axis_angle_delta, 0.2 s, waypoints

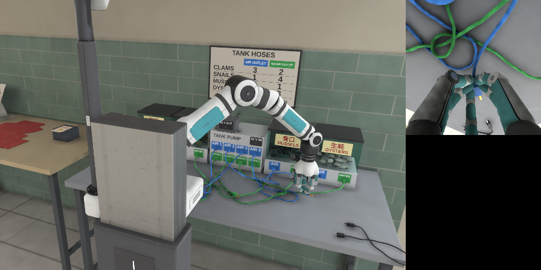R 485 -464 55, 0 0 -100, -21 -98 0, 12, tips 0 -12 144, 12 -2 144, 12 10 146, -12 6 144, -6 -4 141. Base. Camera -838 -469 751, 88 32 -34, 35 -94 2

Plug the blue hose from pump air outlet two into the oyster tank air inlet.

position: 1.9 -1.4 0.0; rotation: -0.02 -0.06 1.00 22.0; gripper: 0.0; thumb: 0.0 1.1 -0.7; index: -1.9 0.4 -1.2; middle: -1.6 -1.6 -1.4; ring: 1.7 -1.2 -1.2; little: 1.1 0.5 -0.8
base: 0.0 0.0 0.0
